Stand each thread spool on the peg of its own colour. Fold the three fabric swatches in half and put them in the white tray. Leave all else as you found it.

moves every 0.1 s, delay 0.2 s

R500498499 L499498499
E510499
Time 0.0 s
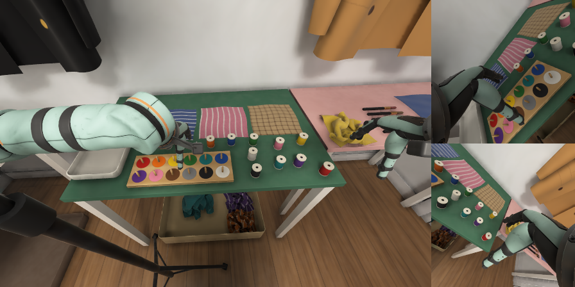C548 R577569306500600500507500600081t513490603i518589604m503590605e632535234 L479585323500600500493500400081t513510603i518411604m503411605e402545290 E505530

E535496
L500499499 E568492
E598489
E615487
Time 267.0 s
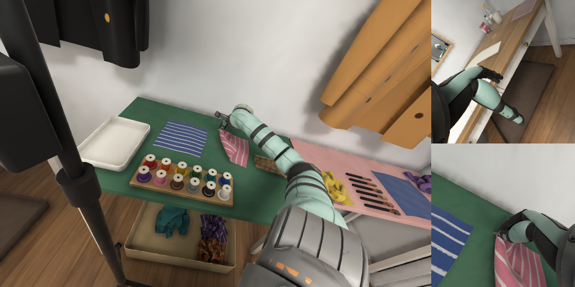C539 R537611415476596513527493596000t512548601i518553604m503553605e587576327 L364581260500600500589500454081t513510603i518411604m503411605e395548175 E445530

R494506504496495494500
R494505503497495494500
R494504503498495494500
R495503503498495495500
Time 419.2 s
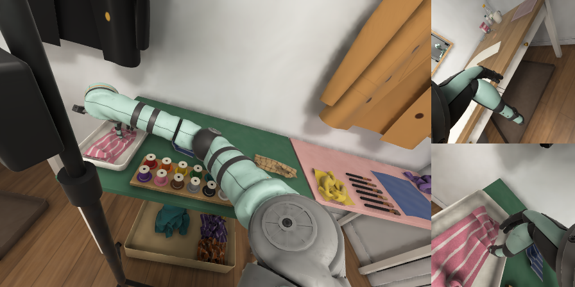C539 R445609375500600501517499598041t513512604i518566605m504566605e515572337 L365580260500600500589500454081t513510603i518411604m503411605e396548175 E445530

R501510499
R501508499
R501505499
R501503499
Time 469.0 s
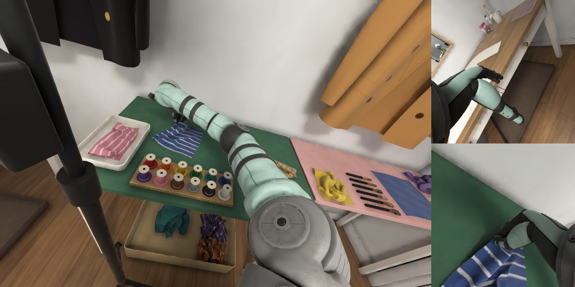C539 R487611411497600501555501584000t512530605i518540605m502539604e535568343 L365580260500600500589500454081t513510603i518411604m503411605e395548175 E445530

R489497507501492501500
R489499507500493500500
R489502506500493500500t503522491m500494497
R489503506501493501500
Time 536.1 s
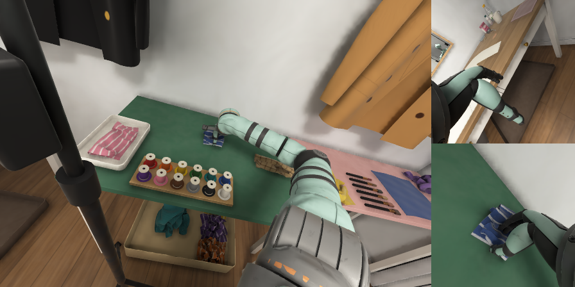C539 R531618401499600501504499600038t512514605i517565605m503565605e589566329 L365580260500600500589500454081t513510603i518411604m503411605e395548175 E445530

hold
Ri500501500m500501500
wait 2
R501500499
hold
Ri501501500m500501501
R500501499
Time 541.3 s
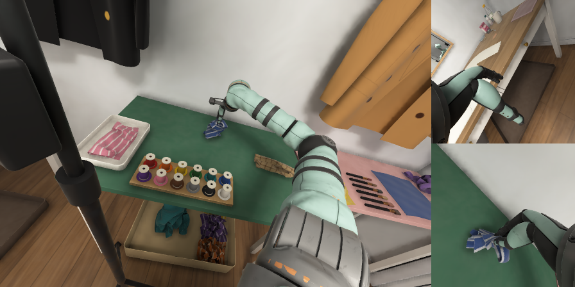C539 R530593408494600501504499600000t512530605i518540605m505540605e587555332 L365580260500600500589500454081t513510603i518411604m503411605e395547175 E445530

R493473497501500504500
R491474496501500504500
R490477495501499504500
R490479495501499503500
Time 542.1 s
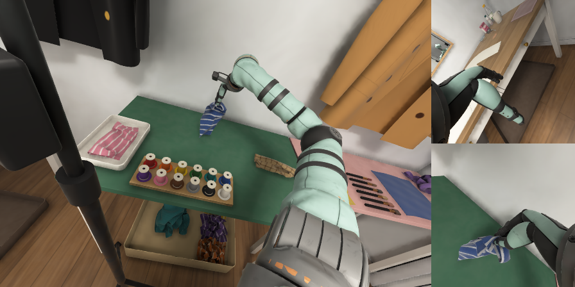C539 R522573406483599502502498600000t512530605i518540605m505540605e585548333 L365580260500600500589500454081t513510603i518411604m503411605e395548175 E445530

R495491496
R496493497501500501500
R498495497
hold
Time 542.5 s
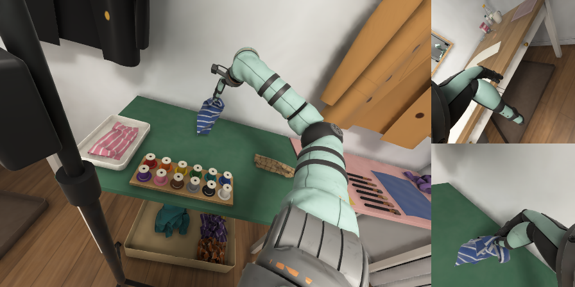C539 R519569405480598502501498600000t512530605i518540605m505540605e584546334 L365580260500600500589500454081t513510603i518411604m503411605e395548175 E445530

hold
hold
hold
hold
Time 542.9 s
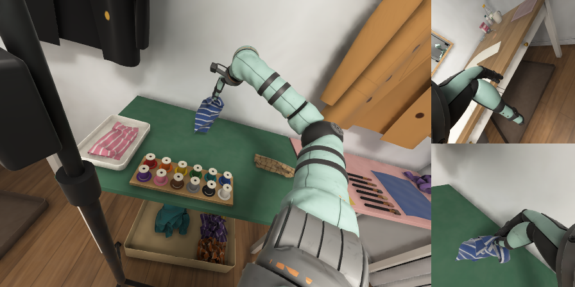C539 R519568405480598503501497600000t512530605i518540605m505540605e584545334 L365580260500600500589500454081t513510603i518411604m503411605e395547175 E445530

hold
hold
hold
hold
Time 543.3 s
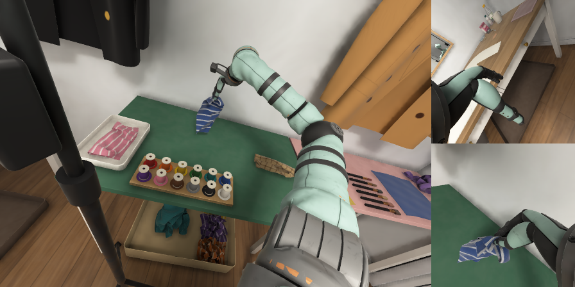C539 R519568405480598503501497600000t512530605i518540605m505540605e584546334 L365580260500600500589500454081t513510603i518411604m503411605e395547175 E445530

hold
hold
hold
hold
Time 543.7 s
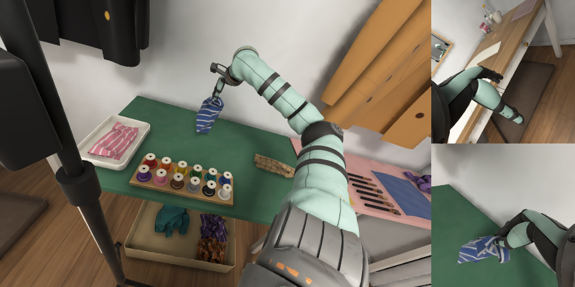C539 R519568405480598503501497600000t512530605i518540605m505540605e584546334 L365580260500600500589500454081t513510603i518411604m503411605e395547175 E445530

hold
hold
hold
hold
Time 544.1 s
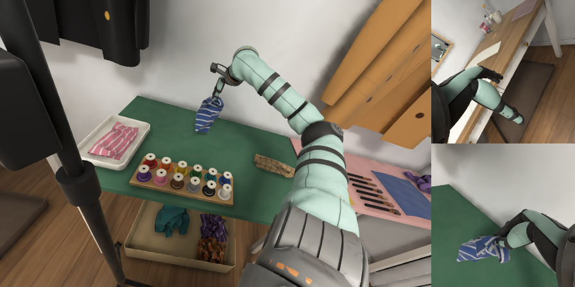C539 R519568405480598503501497600000t512530605i518540605m505540605e584546334 L365580260500600500589500454081t513510603i518411604m503411605e395547175 E445530

hold
hold
hold
hold
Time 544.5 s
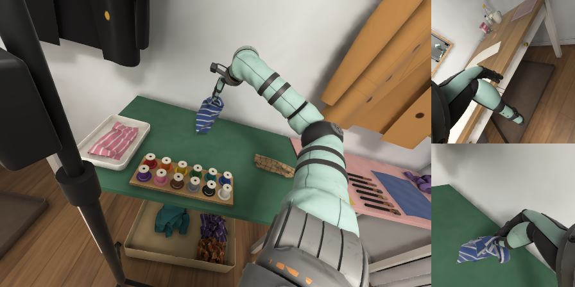C539 R519568405480598503501497600000t512530605i518540605m505540605e584546334 L365580260500600500589500454081t513510603i518411604m503411605e395547175 E445530

R499498476
R498497461
R501498490
R502499528499500500500
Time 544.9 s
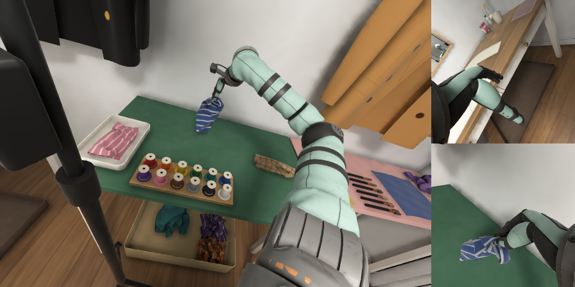C539 R518568401480598503501497600000t512530605i518540605m505540605e585547333 L365580260500600500589500454081t513510603i518411604m503411605e395547175 E445530

R502500546
R503499537
R502496499
R500496463e515522494
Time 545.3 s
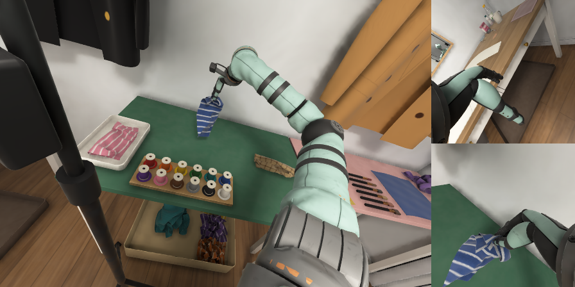C539 R518569410480598502501499600000t512530605i518540605m505540605e580540335 L364580260500600500589500454081t513510603i518411604m503411605e395548175 E445530

R499496449e518528493
R499497465e510515496
R501499507e495493503
R502501541
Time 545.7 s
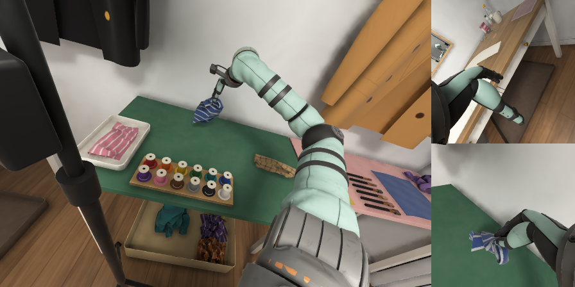C539 R518567397480598503501497600000t512530605i518540605m505540605e587549332 L365580259500600500589500454081t513510603i518411604m503411605e395547175 E445530

R503499550
R503496519
R502494479
R501496471
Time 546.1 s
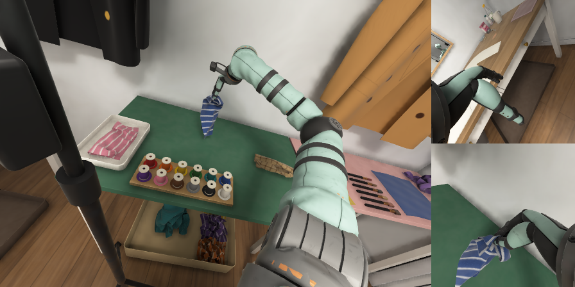C539 R519568412480598502501498600000t512530605i518540605m505540605e581541335 L365580260500600500589500454081t513510603i518411604m503411605e395547175 E445530

hold
hold
hold
hold
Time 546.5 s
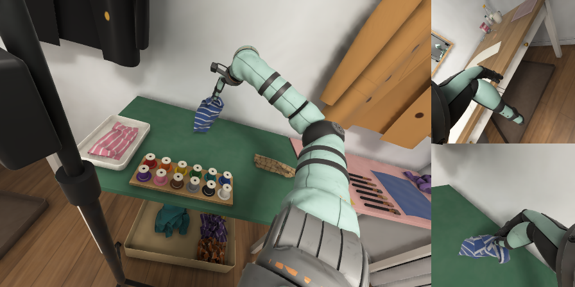C539 R519568405480598503501497600000t512530605i518540605m505540605e584545334 L365580260500600500589500454081t513510603i518411604m503411605e395548175 E445530

hold
hold
hold
hold
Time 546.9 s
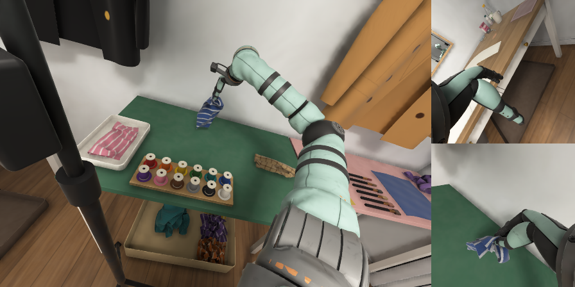C539 R519568405480598503501498600000t512530605i518540605m505540605e584545333 L365580260500600500589500454081t513510603i518411604m503411605e395547175 E445530

hold
hold
hold
hold
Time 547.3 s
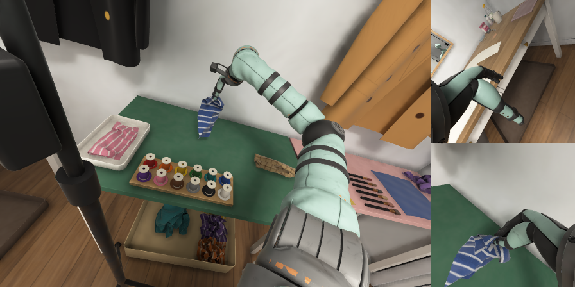C539 R519568405480598503501498600000t512530605i518540605m505540605e584545334 L365580260500600500589500454081t513510603i518411604m503411605e395548175 E445530

hold
hold
hold
hold
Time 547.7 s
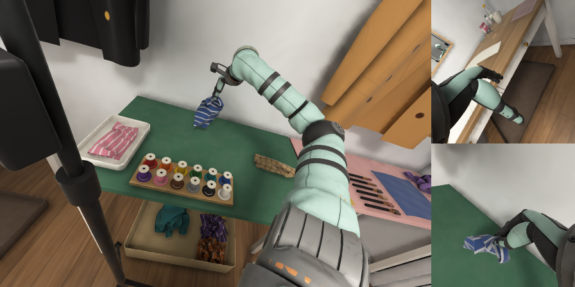C539 R519568405480598503501498600000t512530605i518540605m505540605e584545334 L365580260500600500589500454081t513510603i518411604m503411605e395548175 E445530

hold
hold
hold
hold
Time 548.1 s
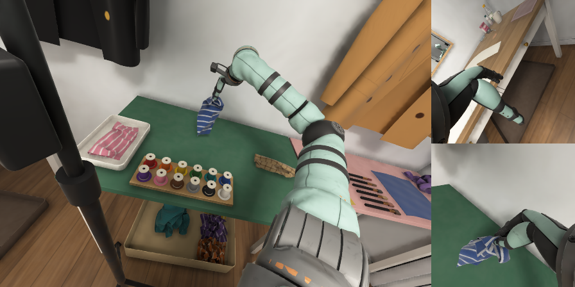C539 R519568405480598503501498600000t512530605i518540605m505540605e584545334 L365580260500600500589500454081t513510603i518411604m503411605e395548175 E445530

hold
hold
hold
hold
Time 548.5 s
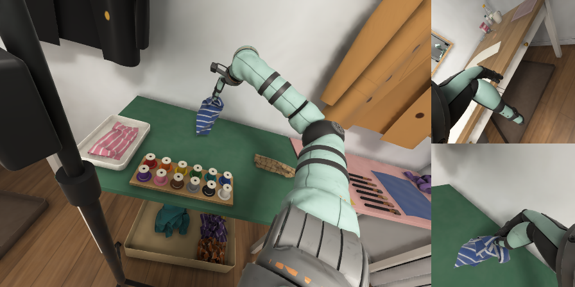C539 R519568405480598503501498600000t512530605i518540605m505540605e584545334 L365580260500600500589500454081t513510603i518411604m503411605e395548175 E445530

hold
hold
hold
hold
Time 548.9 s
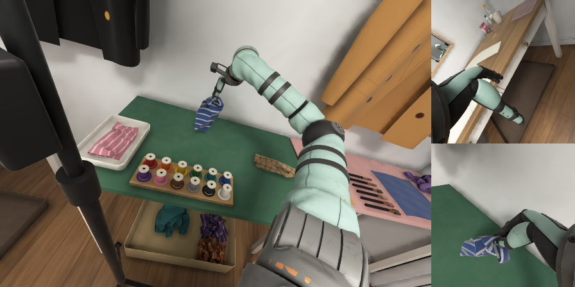C539 R519568405480598503501498600000t512530605i518540605m505540605e584545334 L365580260500600500589500454081t513510603i518411604m503411605e395548175 E445530

hold
hold
hold
hold
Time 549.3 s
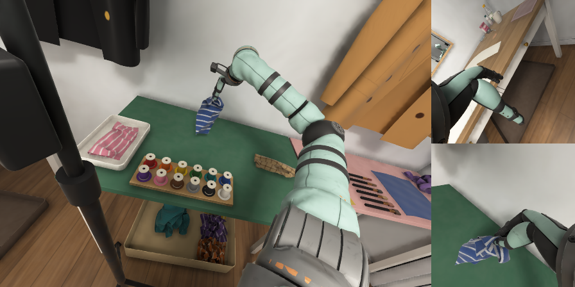C539 R519568405480598503501498600000t512530605i518540605m505540605e584545334 L365580260500600500589500454081t513510603i518411604m503411605e395548175 E445530

hold
hold
hold
hold
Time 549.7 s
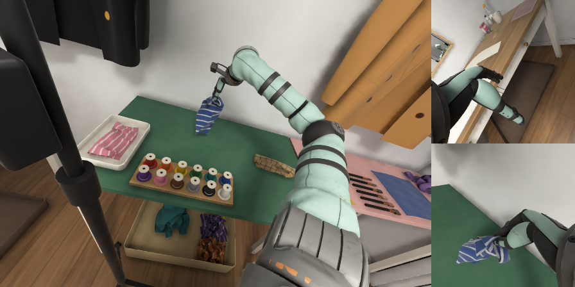C539 R519568405480598503501498600000t512530605i518540605m505540605e584545334 L365580260500600500589500454081t513510603i518411604m503411605e395548175 E445530

hold
hold
hold
hold
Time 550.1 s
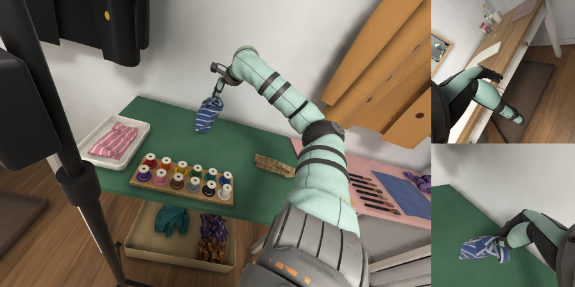C539 R519568405480598503501498600000t512530605i518540605m505540605e584545334 L365580260500600500589500454081t513510603i518411604m503411605e395548175 E445530

hold
hold
hold
hold
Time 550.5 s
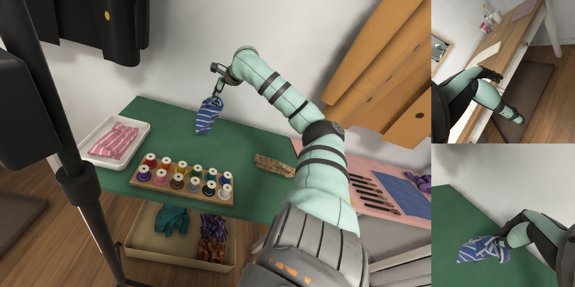C539 R519568405480598503501498600000t512530605i518540605m505540605e584545334 L365580260500600500589500454081t513510603i518411604m503411605e395548175 E445530

hold
hold
hold
hold
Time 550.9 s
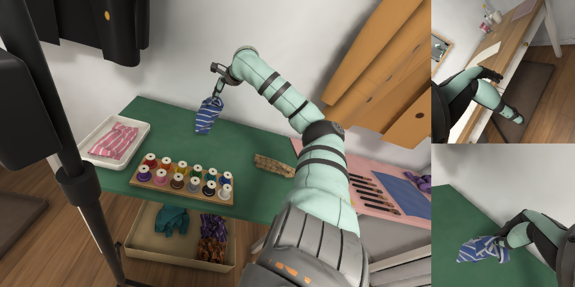C539 R519568405480598503501498600000t512530605i518540605m505540605e584545334 L365580260500600500589500454081t513510603i518411604m503411605e395548175 E445530

hold
hold
hold
hold
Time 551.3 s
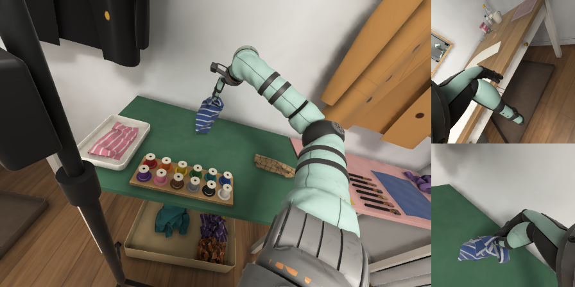C539 R519568405480598503501498600000t512530605i518540605m505540605e584545334 L365580260500600500589500454081t513510603i518411604m503411605e395548175 E445530

hold
hold
hold
hold
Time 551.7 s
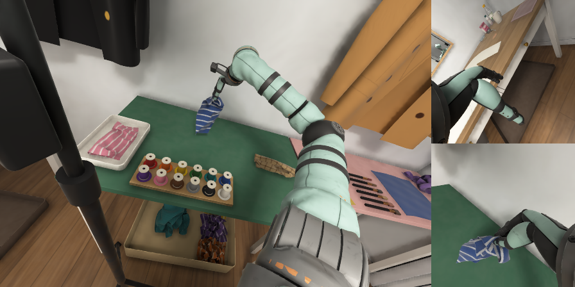C539 R519568405480598503501498600000t512530605i518540605m505540605e584545334 L365580260500600500589500454081t513510603i518411604m503411605e395548175 E445530

hold
hold
hold
hold
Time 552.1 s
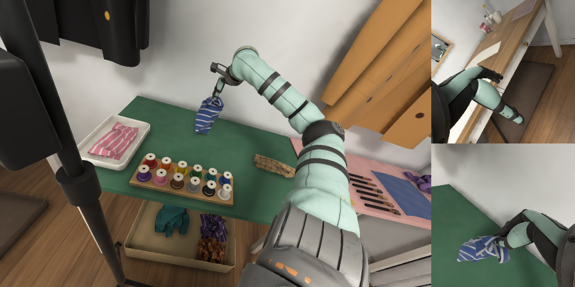C539 R519568405480598503501498600000t512530605i518540605m505540605e584545334 L365580260500600500589500454081t513510603i518411604m503411605e395548175 E445530

R501498499
R501499501
R501499504
R502499507501500500500
R502500510
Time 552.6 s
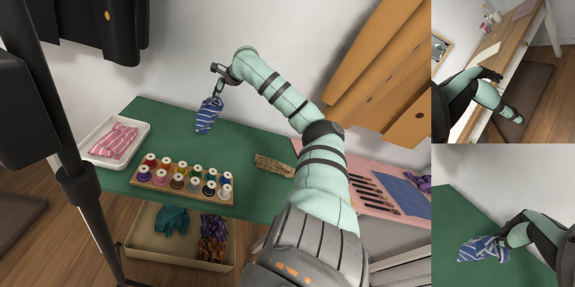C539 R519568406480598502501498600000t512530605i518540605m505540605e583544334 L365580260500600500589500454081t513510603i518411604m503411605e395548175 E445530

R502501513501501500500
R503501516502501500500
R503501519
R504502522502501499500
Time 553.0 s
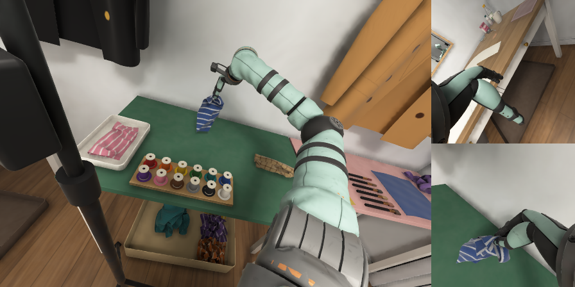C539 R519569412480598504502497600000t512530605i518540605m505540605e581541335 L365580260500600500589500454081t513510603i518411604m503411605e395548175 E445530

R506502524
R506504524502501499500
R503509522503501499500
R501516513
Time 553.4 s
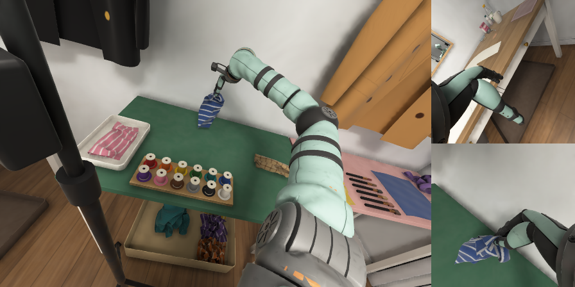C539 R522571423481598506503495600000t512530605i518540605m505540605e574542339 L365580260500600500589500454081t513510603i518411604m503411605e395548175 E445530

R500521502502500499500
R500522492502501499500
R500521484502501499500
R500519479
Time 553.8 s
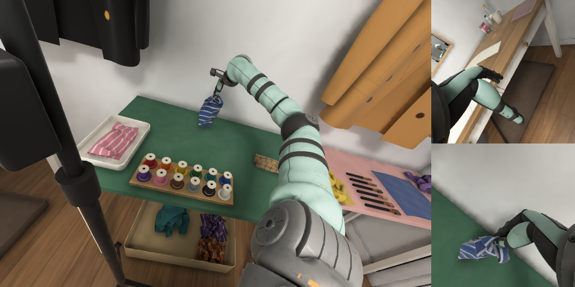C539 R522580427483598508504492600000t512530605i518540605m505540605e573547339 L365580259500600500589500454081t513510603i518411604m503411605e395547174 E445530

R500517477499500500500e511490493
R500514476498500500500e509487494
R499512475498500499500e506483494
R500510474e505482494
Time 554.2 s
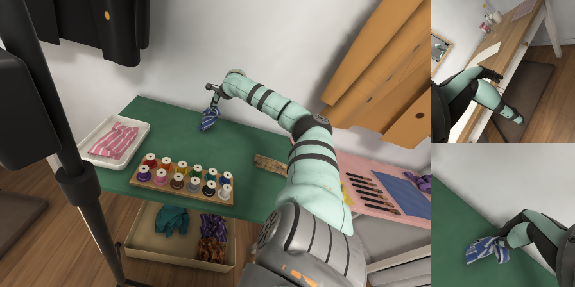C539 R521588420484598510504491599000t512530605i518540605m505540605e578544337 L365580260500600500589500454081t513510603i518411604m503411605e395548175 E445530

R499511472498500500500e505487494
R500511472497500500500
R500512472
R500511473498500500500
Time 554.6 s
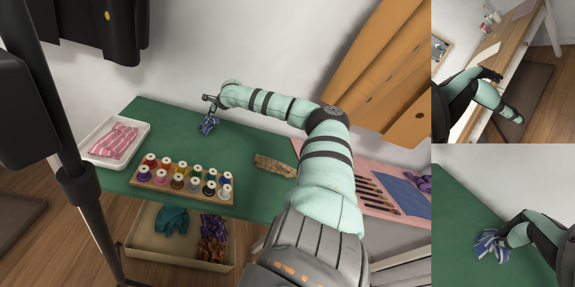C539 R520595408485599507505494600000t512530605i518540605m505540605e582537333 L365580260500600500589500454081t513510603i518411604m503411605e395548175 E445530

R500512474498500499500
R499513474498500499500
R499514474
R499514476498500500500
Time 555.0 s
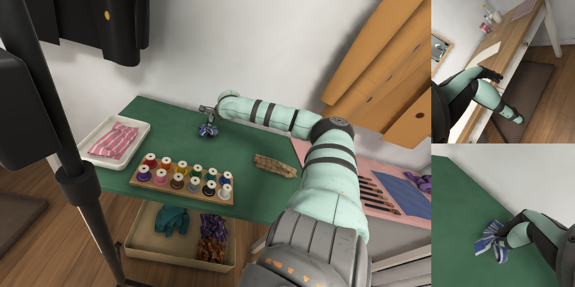C539 R520601397485599504505496600000t512530605i518540605m505540605e587542331 L365580260500600500589500454081t513510603i518411604m503411605e395547175 E445530

R499514477
R499513478498500500500
R500512480
R500509483499500499500
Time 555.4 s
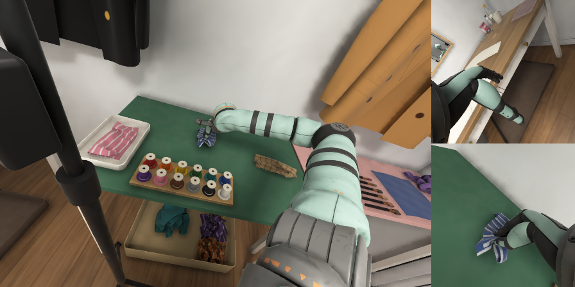C539 R519607388486599503505498600000t512530605i518540605m505540605e589544330 L365580260500600500589500454081t513510603i518411604m503411605e395547175 E445530

R500508485
R500506488499499500500
R500504491
R500502493499500500500
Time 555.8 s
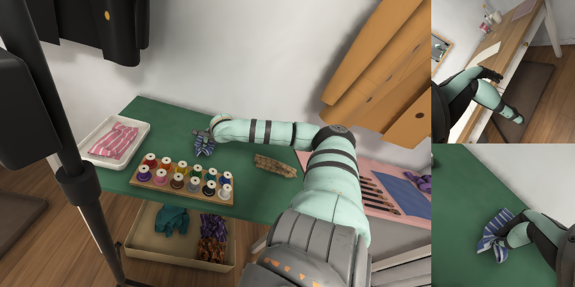C539 R518613380486599501505500600000t512530605i518540605m505540605e590545330 L365580260500600500589500454081t513510603i518411604m503411605e395547175 E445530

R501500495
hold
hold
hold
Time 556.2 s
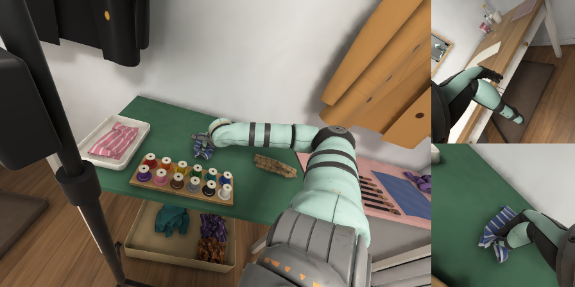C539 R518615378486599500505501600000t512530605i518540605m505540605e590546330 L365580260500600500589500454081t513510603i518411604m503411605e395547175 E445530

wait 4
R499494502
R495482510502499503500e501508500
R491463521505499507500e506526497
R493449529506499509500e504542496
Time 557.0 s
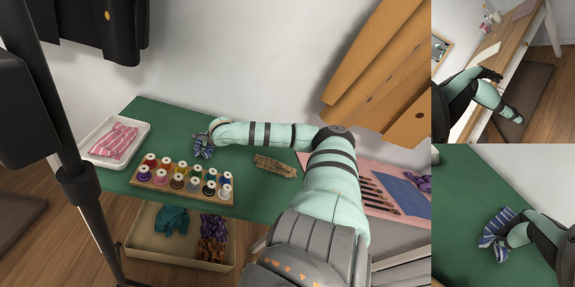C539 R517612381485599501504500600000t512530605i518540605m505540605e590547330 L365580260500600500589500454081t513510603i518411604m503411605e395547175 E445530

R501448529505499510500e499548496
R507459522503499509500e496542496
R507477511502499506500e494528498
R503490503e496511500
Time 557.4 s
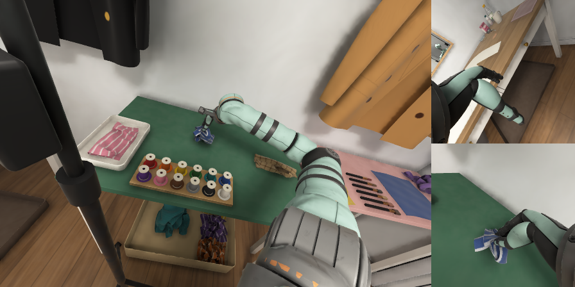C539 R516592393471595506503494600000t512530605i518540605m505540605e591566327 L365580260500600500589500454081t513510603i518411604m503411605e395548175 E445530

hold
hold
hold
hold
hold
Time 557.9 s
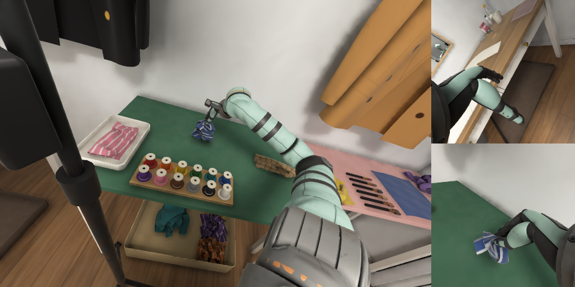C539 R517590394469595507503493600000t512530605i518540605m505540605e591568327 L365580260500600500589500454081t513510603i518411604m503411605e395547175 E445530

hold
R501497499
R500495499
R499493500
R498491501501500501500
R496488502
R495486502501500502500
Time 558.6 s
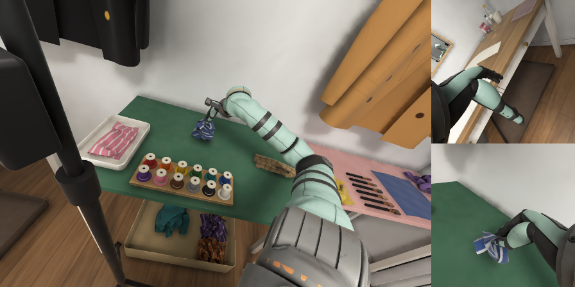C539 R517589394469595507503493600000t512530605i518540605m505540605e591567327 L365580260500600500589500454081t513510603i518411604m503411605e395547175 E445530

R494483503502499502500
R493481504502499502500
R491480504502500503500
R488479504502499503500
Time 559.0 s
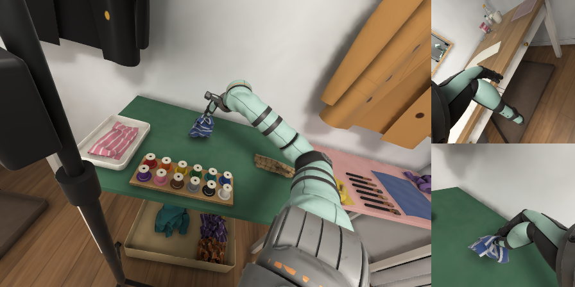C539 R514583396467594509502491600000t512530605i518540605m505540605e589565329 L365580260500600500589500454081t513510603i518411604m503411605e395547175 E445530

R484478505502499503500
R480479506503499503500
R476481506503499503500
R472483506502499503500
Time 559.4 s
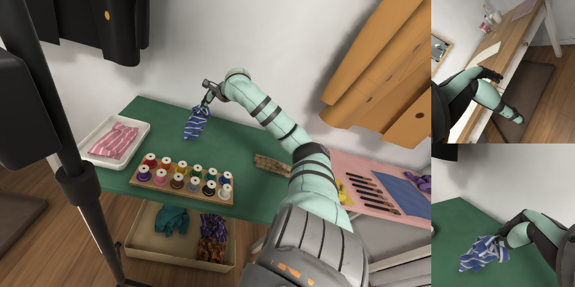C539 R507574399462592511502488599000t512530605i518540605m505540605e584559334 L365580260500600500589500454081t513510603i518411604m503411605e395547175 E445530

R469487505e474486514
R468491504501500501500e471492514
R468495503e469502513
R467497502
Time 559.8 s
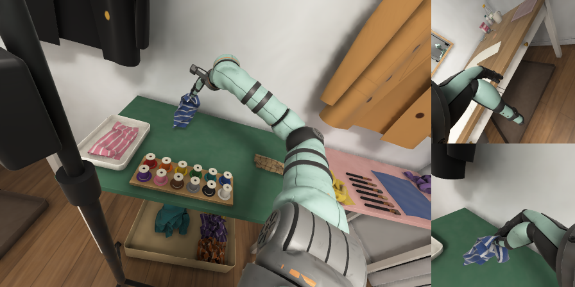C539 R494568403460591513501486599000t512530605i518540605m505540605e574552339 L365580260500600500589500454081t513510603i518411604m503411605e395548175 E445530

R466498502501500501500
R466498502
R466498502502500500500
R466498501
